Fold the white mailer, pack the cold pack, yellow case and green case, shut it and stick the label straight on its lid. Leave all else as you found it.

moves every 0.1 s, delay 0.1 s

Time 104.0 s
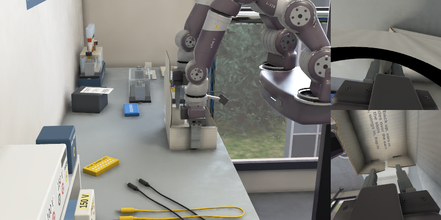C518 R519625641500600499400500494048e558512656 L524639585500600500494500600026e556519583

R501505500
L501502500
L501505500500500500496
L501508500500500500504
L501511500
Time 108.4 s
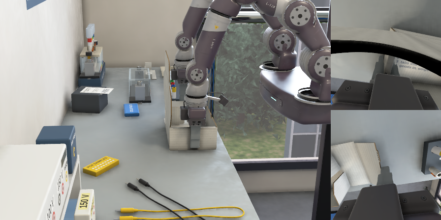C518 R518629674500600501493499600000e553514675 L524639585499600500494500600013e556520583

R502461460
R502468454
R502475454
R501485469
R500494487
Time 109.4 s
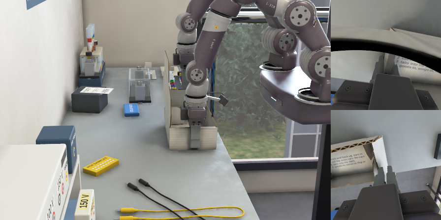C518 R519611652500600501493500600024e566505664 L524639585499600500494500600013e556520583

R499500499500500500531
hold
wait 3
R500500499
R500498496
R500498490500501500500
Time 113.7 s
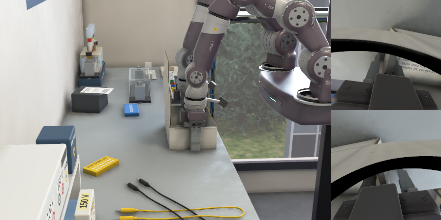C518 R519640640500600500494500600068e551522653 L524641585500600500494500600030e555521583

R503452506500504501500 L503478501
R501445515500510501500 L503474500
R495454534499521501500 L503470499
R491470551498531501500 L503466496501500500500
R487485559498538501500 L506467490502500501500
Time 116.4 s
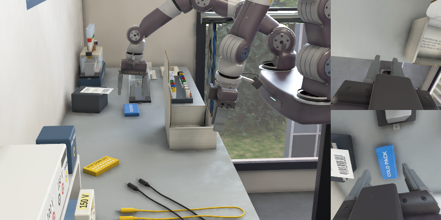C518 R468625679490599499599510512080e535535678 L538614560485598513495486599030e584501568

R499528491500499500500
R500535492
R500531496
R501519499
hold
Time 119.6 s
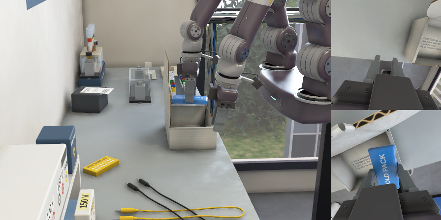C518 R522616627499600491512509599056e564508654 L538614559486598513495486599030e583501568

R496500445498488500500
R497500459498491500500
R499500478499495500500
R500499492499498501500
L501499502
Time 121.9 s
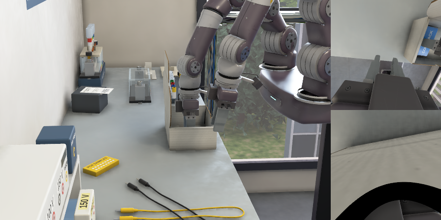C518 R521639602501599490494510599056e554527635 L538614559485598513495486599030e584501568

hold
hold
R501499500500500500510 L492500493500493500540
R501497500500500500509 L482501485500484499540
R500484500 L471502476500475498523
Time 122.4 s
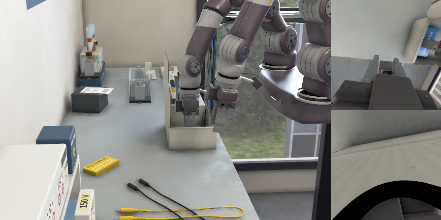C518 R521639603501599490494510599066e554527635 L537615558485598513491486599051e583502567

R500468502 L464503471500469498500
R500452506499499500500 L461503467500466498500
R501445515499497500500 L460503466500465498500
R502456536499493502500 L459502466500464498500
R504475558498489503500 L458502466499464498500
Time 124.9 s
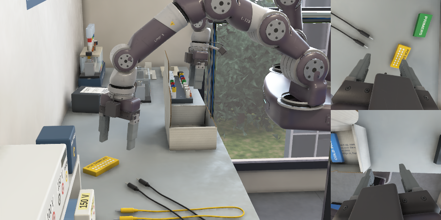C518 R528614663490598484482514597065e577503666 L467619540490599498412492546074e531526554

B505517464
B502509481
hold
hold
hold
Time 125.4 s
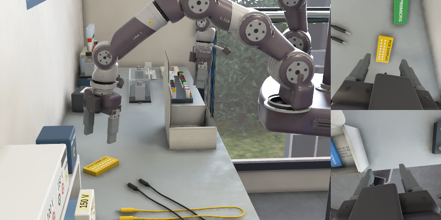C518 R531614666488598485493514599065e580503663 L456619551490599499417492556074e522526557

hold
L500513501500500498500
L501526502500500495500
L501539503501499493500
L500544502501499493500
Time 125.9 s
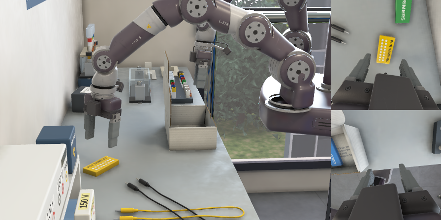C518 R531614666488598485493514599065e580503663 L457624551493600499417495556074e519530557

L501540501
L501530501500500499500
L502515501
L502505501
hold
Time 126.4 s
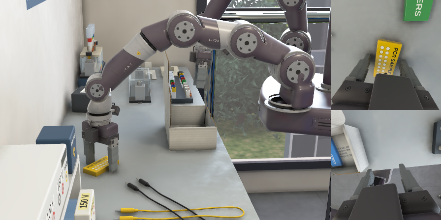C518 R531614666488598485493514599065e580503663 L456641552500600500416500555074e513544556

hold
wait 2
L501498500
hold
hold
L501499501
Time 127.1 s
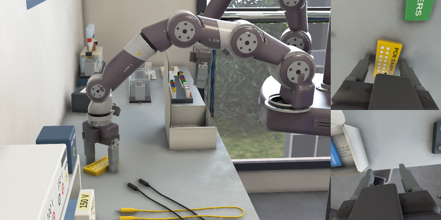C518 R531614666488598485493514599065e580503663 L457642552500600500417500555074e513544556

hold
hold
L501499500500500500472
hold
hold
hold
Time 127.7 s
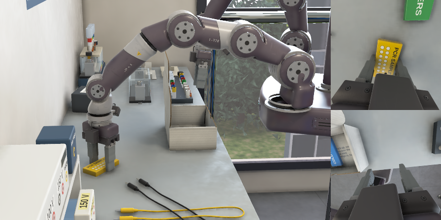C518 R531614666488598485493514599065e580503663 L457642552500600500417500555049e513544556

hold
L501498500500500500496
L501492500
L501480501500500501500
L509467501500502502500
L521458500499506504500
L539460499499511503500
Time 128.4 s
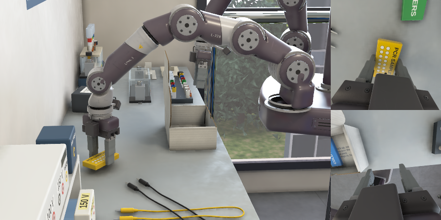C518 R531614666488598485493514599065e580503663 L457635552499600500417499556049e516538557

L556471499500515501500
L566482499500518499500
L570488499499520498500
L570489499499521497500
L571489499499521497500
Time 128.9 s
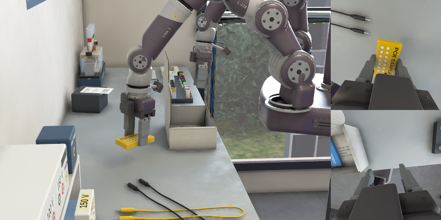C518 R531614666488598485493514599065e580504663 L485622552495600500435496576049e535513557

L571489499499520497500
L571489499499520497500
L567490507499520498500
L560491521500520498500
L543493539500517498500
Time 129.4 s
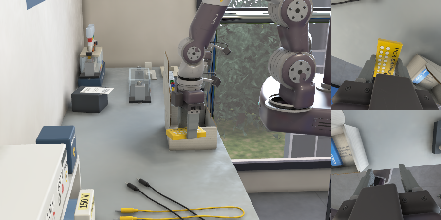C518 R531614666488598485493514599065e580504663 L520616553497600500466499594049e558500558

L518497556500512498500
L499500566501507498500
L489502569502505499500
L487502569502504499500
L488502570502504500500
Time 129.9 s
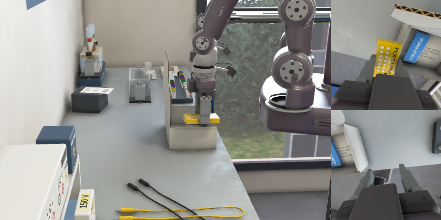C518 R531614666488598485493514599065e580504663 L528615580499600499485501599049e563499569

L489501569502504500500
L489501568502504500500
L489501562501503500500
L491501550501503500500
L495500533
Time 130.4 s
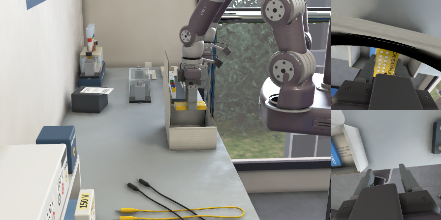C518 R531614666488598485493514599065e580504663 L521616614500600498492501600049e556505587

L498500514
L500500503
hold
hold
L500499500
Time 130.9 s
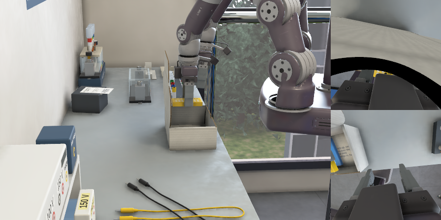C518 R531614666488598485493514599065e580503663 L520617622500600500493500600049e555507591

L500501500
L500513499
L500527497
L500541497
L499547498501500500500
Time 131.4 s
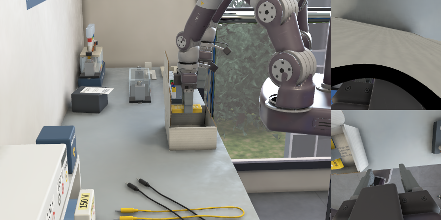C518 R531614666488598485493514599065e580504663 L519624622500600499493501600049e552510594

L500543498
L501531498
L501515499
hold
L501499500
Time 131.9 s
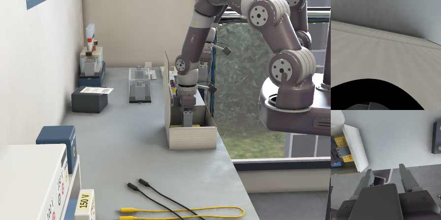C518 R531614666488598485493514599065e580503663 L519641621500600500493500600049e544522600

hold
L501499500500500500510
hold
hold
hold
L500497499
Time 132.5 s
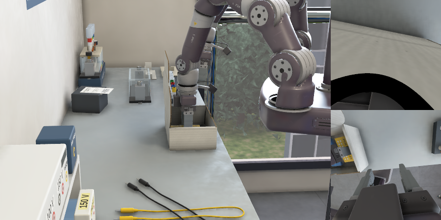C518 R531614666488598485493514599065e580504663 L519641622500600500493500600059e544522600

L500485499
L501470499
L502453497
L502444490
L501454469500501501500
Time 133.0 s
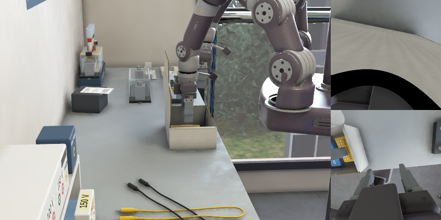C518 R531614666488598485493514599065e580504663 L519626621500600501493499600059e549514596

L502472446499502502500
L503487433499503502500
L503494430499503502500
L503497429499502502500
L503497429499502502500
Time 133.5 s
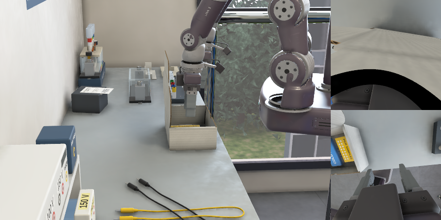C518 R531614666488598485493514599065e580504663 L520616592496600501497499600059e558502577

L501497429499503502500e507493470
L495497430498504503500e502496472
L479496437498505505500e494500476
L462495447498507507500e485505479
L447495459498508508500e477510482
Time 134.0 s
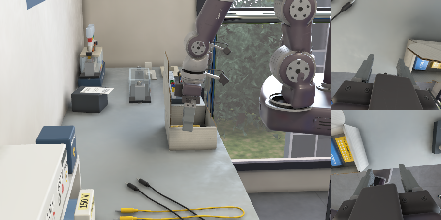C518 R531614666488598485493514599065e580503663 L517614562492600503503498600059e560499561

L437495470499509509500e471513485
L433494476499510509500e469516487
L432493477499510510500e469518486
L433494477500509510500e468521486
L433494477500509510500e468523485
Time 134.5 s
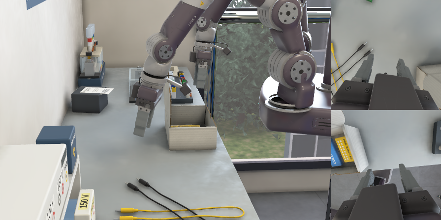C518 R531614666488598485493514599065e580504663 L482611544477597505521500598059e546506553

L433494478500510510500e467527484
L433494478500510510500e467531484
L433494478500510511500e467535483
L435494479500509510500
L444494482500508509500
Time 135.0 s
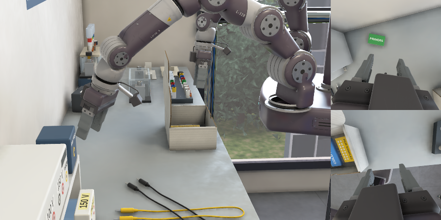C518 R531614666488598485493514599065e580503663 L448609533464592512538503593059e529521545

L456496486500506508500
L475497492
L491498497500501503500
hold
hold
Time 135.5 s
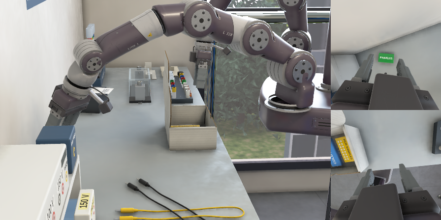C518 R531614666488598485493514599065e580503663 L432608528458589515544506590059e520535540

L502512501500498497535
L503526502501495493500
L502539503502495493500
L502545502502496495500
L502548501
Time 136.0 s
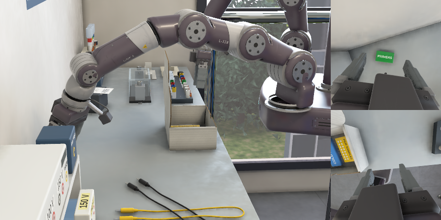C518 R531614666488598485493514599065e580503663 L433620529464592514539501592094e517541540

L502547501500499499500
L501538500
L501528500
L501514500
hold
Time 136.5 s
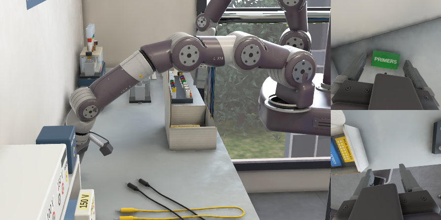C518 R531614666488598485493514599065e580503663 L433640529466593514538500592094e513556539

hold
hold
L501499501500500500472
hold
hold
hold
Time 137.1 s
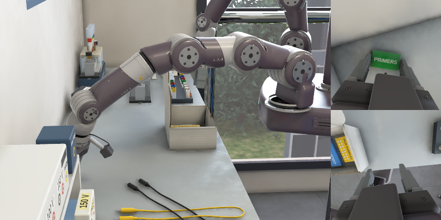C518 R531614666488598485493514599065e580503663 L433640529465593514538500593069e513557539

hold
L501498500500500501496
L501496500
L502486501
L504474502499500499500
L515462505499499498500
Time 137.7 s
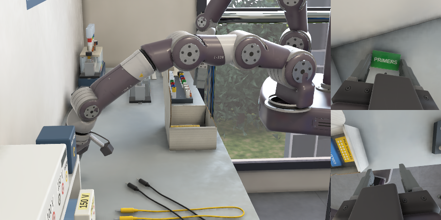C518 R531614666488598485493514599065e580503663 L433637529465592514538500593069e513555539

L529458509499497497500
L547467514499495494500
L561480518499495492500
L568489519499494491500
L569492520498494491500
